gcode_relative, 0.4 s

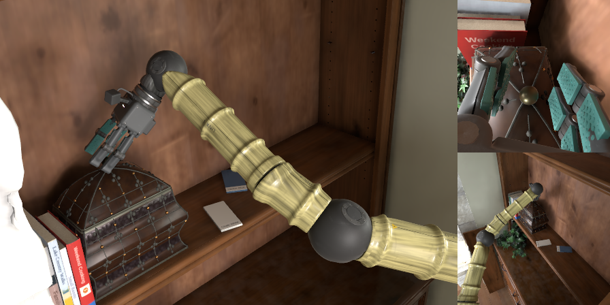R 1036 -343 1580, 66 30 -69, 42 -91 0, 50. Camera 680 649 2121, 7 -87 -48, -100 -5 -6

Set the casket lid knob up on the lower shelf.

G91 G1 X-0.8 Y0.3 Z0.5 A0.0 B0.0 C0.0 S9.7
